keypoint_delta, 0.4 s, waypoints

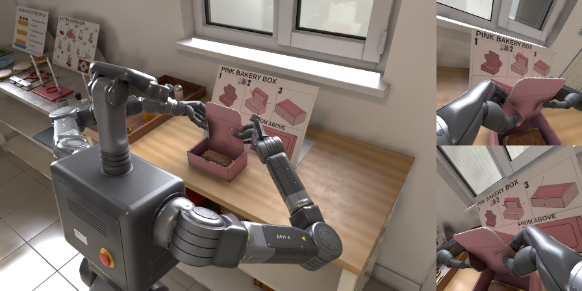R 27 689 996, -74 40 54, 58 0 81, 1, tips 14 36 123, 21 52 125, 4 52 124, -13 54 120, -28 51 109. L -81 685 1061, 66 60 -46, -59 3 -81, 24, tips 14 -25 125, 21 -64 126, 4 -64 126, -12 -65 121, -27 -70 110. Base. Camera 826, -4 60 80, 100 6 0

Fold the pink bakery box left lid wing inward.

R499504501504502502499503495t494522491i499485493m501490494r500499499l501498500 L500519505532464506504466468t504469489i500515495m500507497r500506500l500508500 B500500500
